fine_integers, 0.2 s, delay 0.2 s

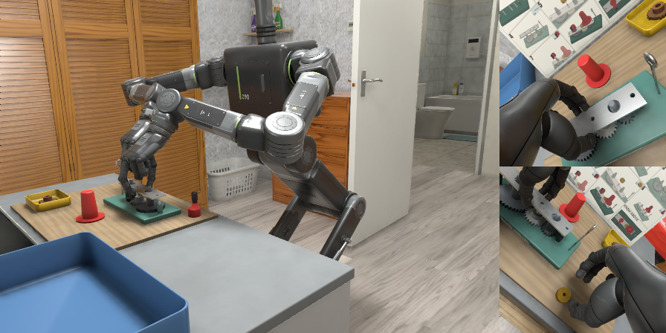R 449 -120 82, 0 0 -100, 98 17 0, 36, tips 15 22 124, 23 72 125, 7 72 125, -10 41 66, -22 40 59. L 539 47 74, 0 0 -100, -100 1 0, 32, tips 14 -24 124, 23 -71 125, 7 -71 125, -10 -43 56, -22 -42 51. Base. Camera 996 966 361, -65 -72 -24, -74 68 -3
44935,-11965,8215,20183,24061,26,3550,1508,2159,12375,2343,7222,12508,669,7196,12500,-988,4057,6562,-2183,3959,5899,53906,4655,7395,22123,-22268,2,3207,1390,-2388,12373,2350,-7071,12519,669,-7121,12479,-985,-4259,5551,-2192,-4175,5071,0,0,0

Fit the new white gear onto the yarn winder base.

44958,-11972,8191,20188,24064,27,3560,1523,2145,12374,2340,7230,12506,666,7204,12496,-989,4010,6533,-2131,3966,5820,53669,4825,7122,22035,-22361,-4,1759,1802,-5184,11474,2252,-5647,12198,594,-5758,12060,-996,-4281,5529,-2135,-4133,5112,-2,7,0
